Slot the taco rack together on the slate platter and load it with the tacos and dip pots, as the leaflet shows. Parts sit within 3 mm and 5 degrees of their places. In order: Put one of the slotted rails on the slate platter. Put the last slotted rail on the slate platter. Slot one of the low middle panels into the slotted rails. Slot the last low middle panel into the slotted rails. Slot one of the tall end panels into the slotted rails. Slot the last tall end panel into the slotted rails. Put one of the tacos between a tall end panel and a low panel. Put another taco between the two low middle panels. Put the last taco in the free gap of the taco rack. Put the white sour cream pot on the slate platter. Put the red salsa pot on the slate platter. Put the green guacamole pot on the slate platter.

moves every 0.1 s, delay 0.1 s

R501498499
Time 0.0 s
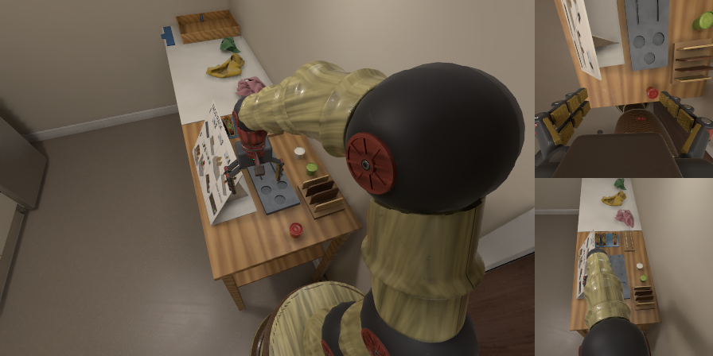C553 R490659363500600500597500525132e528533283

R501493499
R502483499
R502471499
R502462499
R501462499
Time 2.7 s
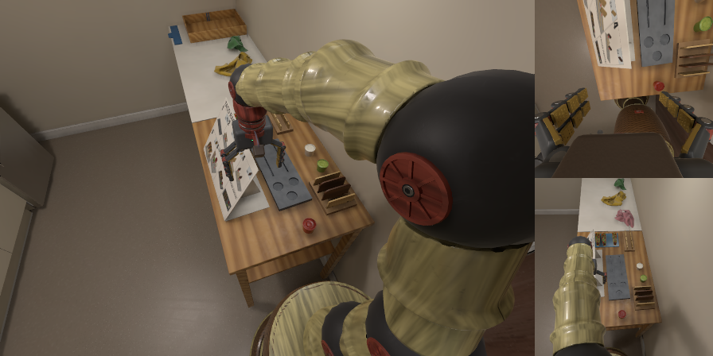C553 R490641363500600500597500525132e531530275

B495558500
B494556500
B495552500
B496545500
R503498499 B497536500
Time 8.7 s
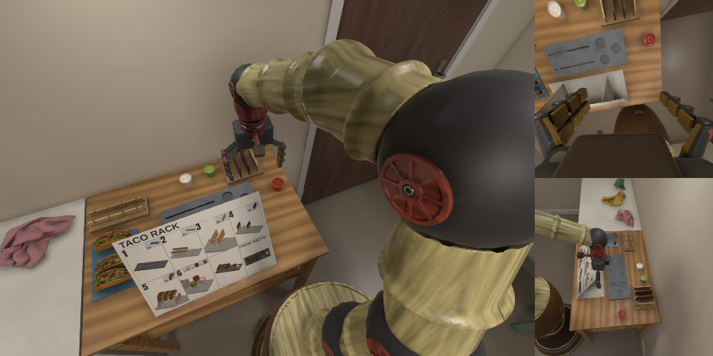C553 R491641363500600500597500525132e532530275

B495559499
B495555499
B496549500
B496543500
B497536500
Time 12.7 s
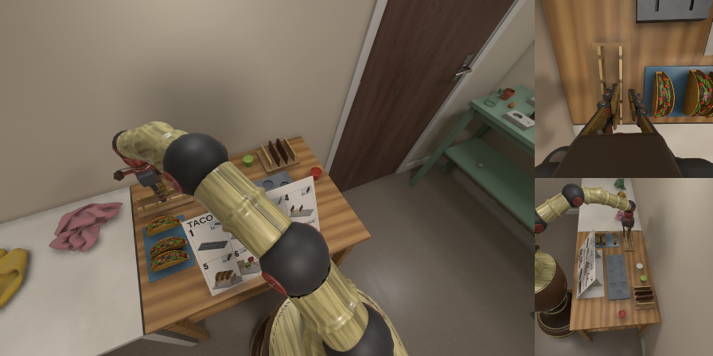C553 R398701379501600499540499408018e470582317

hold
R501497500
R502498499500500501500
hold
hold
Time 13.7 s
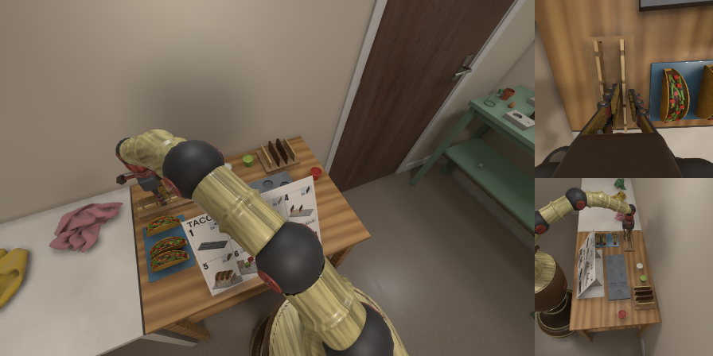C553 R397709380500600500537500407018e467587319

R502502499
hold
hold
R501498499
hold
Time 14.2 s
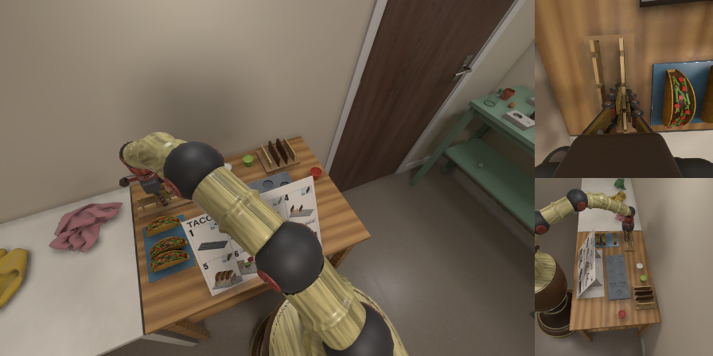C553 R397712379500600500536500407006e467589320

hold
hold
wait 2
R502486499
R502474499
R501465500
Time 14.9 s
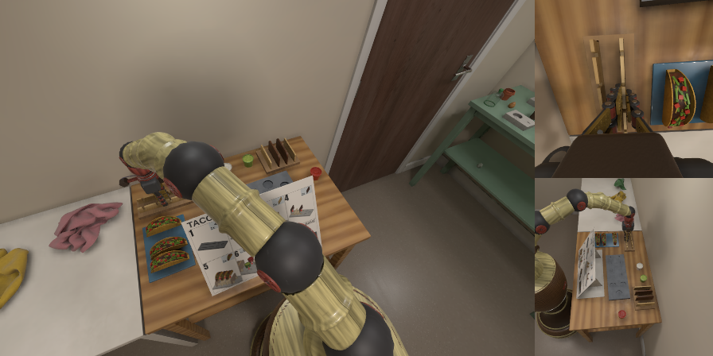C553 R397711379500600500536500407005e467588319

R502468499
R501479499
R501491499
R501498499
hold
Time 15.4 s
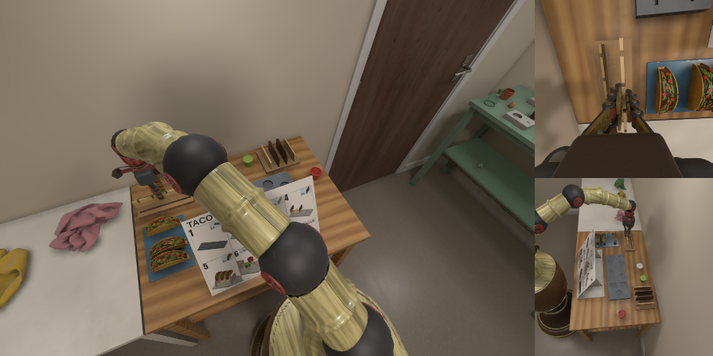C553 R397699380500600500536500407005e469582318

hold
hold
R512496498
R525495497500500499500
R542494496500499499500
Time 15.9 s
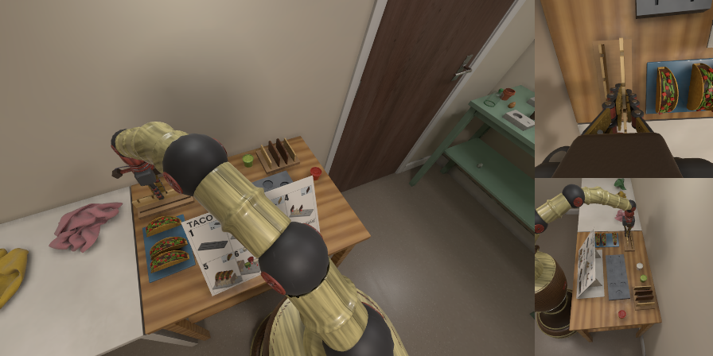C553 R398699379500600500536500407005e470581317

R553494495499499498500
R559494494499499498500
R559496494499499497500
R559498494499499497500
R559499494
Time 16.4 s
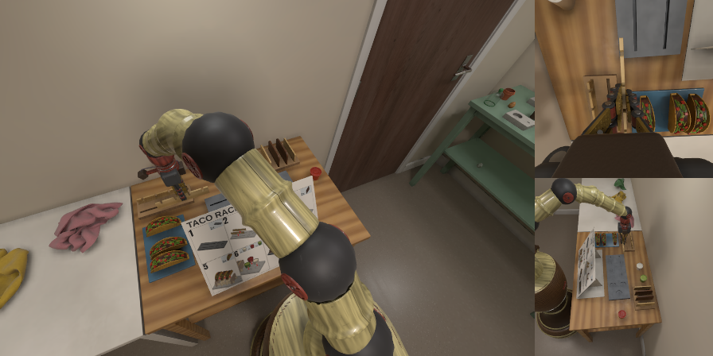C553 R422697377502600499538499407005e483568315

R560499494499500497500
R560499494498499497500
R560502494
R559505494499499497500
R555509495
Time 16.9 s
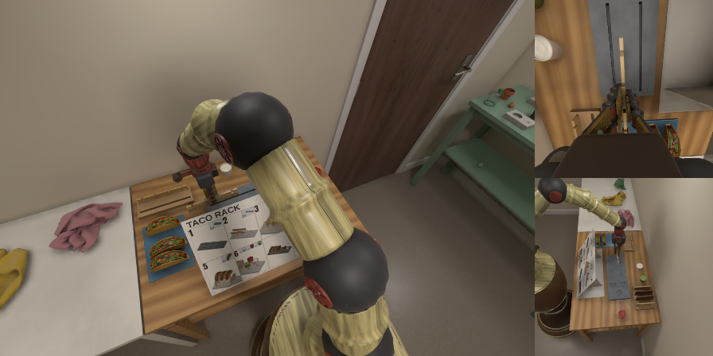C553 R451698374505600497539495408005e497558313

R549511495499500497500
R535514496
R520513498
R508509499500499499500
hold
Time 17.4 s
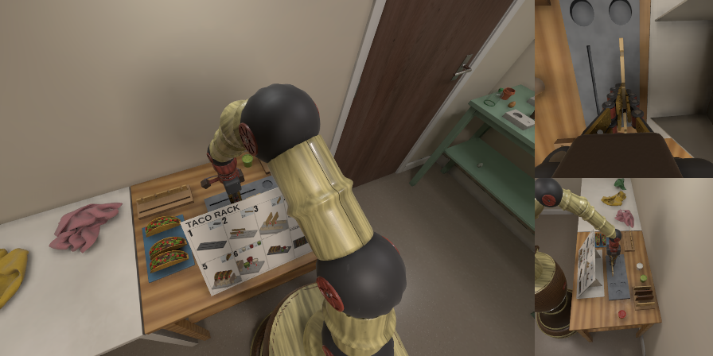C553 R471704372508600496539493408005e503557315

hold
hold
hold
hold
hold
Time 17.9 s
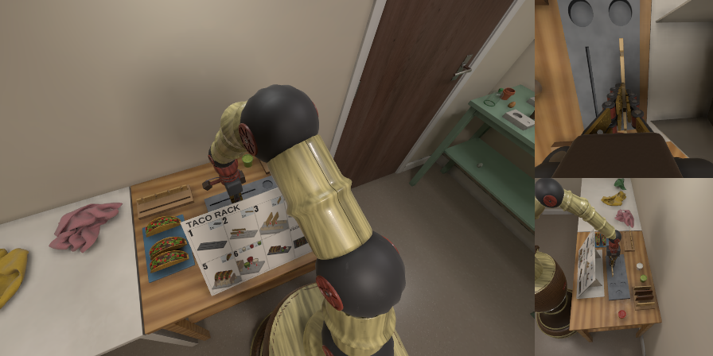C553 R472705372508600496539493408005e504558315

R500498500
hold
hold
R501499499
hold
hold
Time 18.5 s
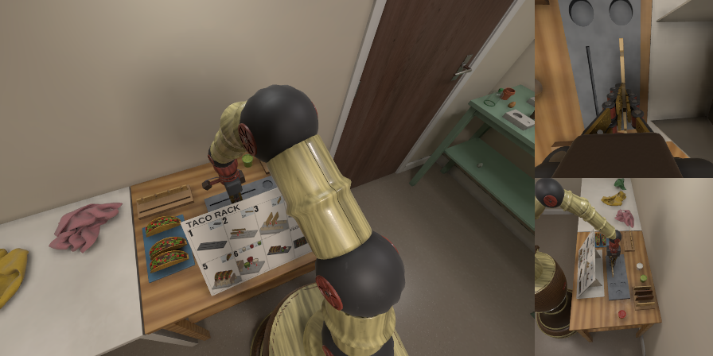C553 R472706372508600496539493408005e503558315

hold
R501499499
R501501498
R501502498
R501501499
R502500500
R501499501
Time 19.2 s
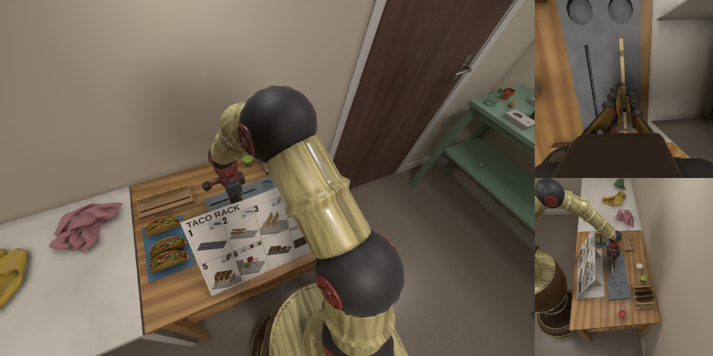C553 R471707372508600496539493408005e503558316

R500499501
hold
R499500499502500500500
R499501498503500501500
R499502497504500502500
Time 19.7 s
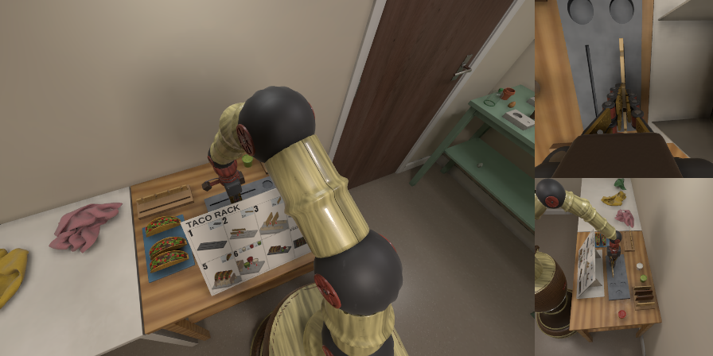C553 R471707372509600496540493409005e502559316

R499502497504501503500
R500502498503500503500
R500503498502500504500
R501504499500500504500
R502505500499500504500
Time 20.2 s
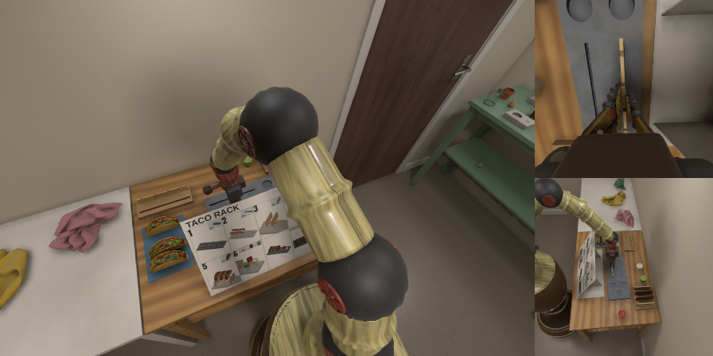C553 R470709371504600502540500408005e503558314

hold
hold
hold
R500500499500500500514
R500499499500500500512
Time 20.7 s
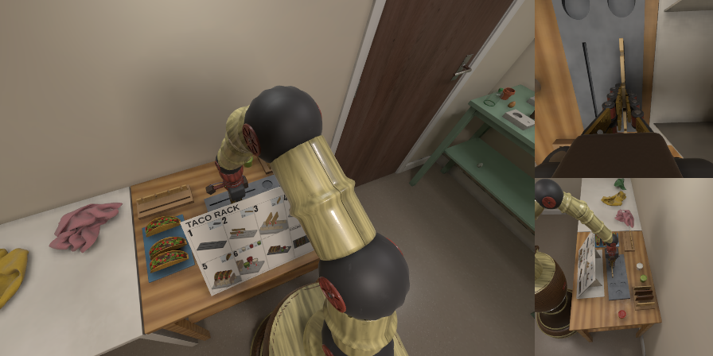C553 R471710372500600500540500408005e504558316

hold
hold
hold
hold
hold
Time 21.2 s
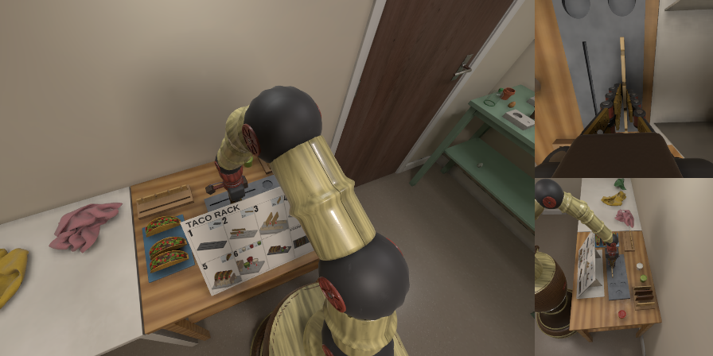C553 R471710372500600500540500408014e505558315

hold
hold
hold
R502498499
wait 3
R500489499
R498478500
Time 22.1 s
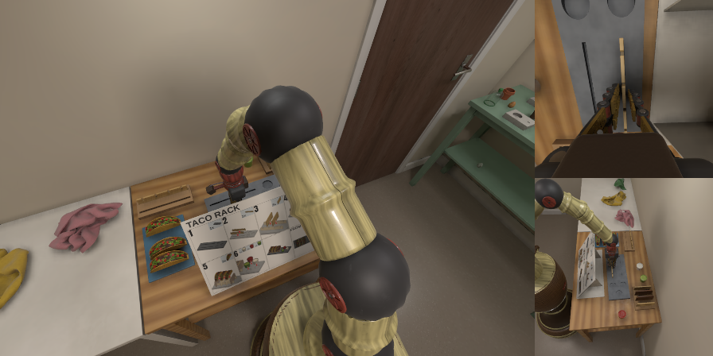C553 R471710371500600500540500408018e505558315

R488467502
R477465504
R463469508
R454477510500501500500
R449485511
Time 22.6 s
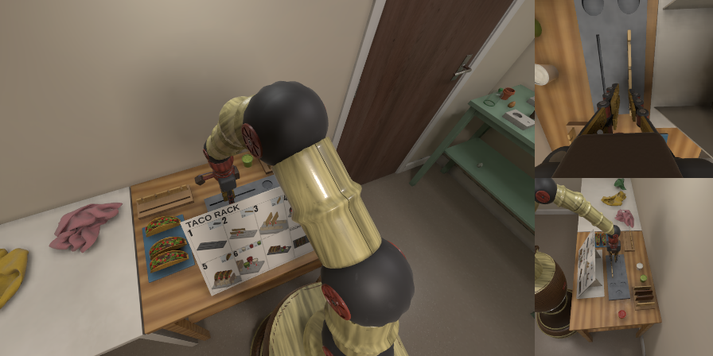C553 R462697374500600501540500408018e504553311

R448489511
R449492511500501501500
R448494511
R448497511500501501500
R447499511
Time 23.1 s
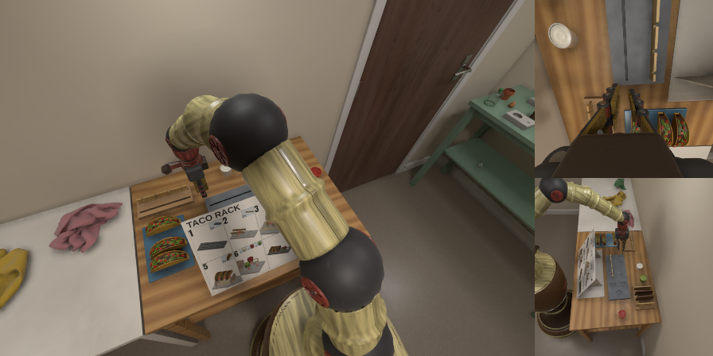C553 R437692380501600500538500408018e492561314

R447501511
R447502511500501501500
R448505511
R450508510
R455513509
